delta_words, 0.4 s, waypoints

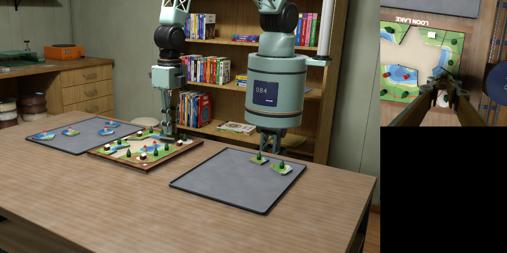R -68 435 1387, 1 100 0, 56 -1 83, 17. Camera 1298, 1 29 96, 100 -2 0

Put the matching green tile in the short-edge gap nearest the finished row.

R down 3 near 1 tipaway 0 close 17
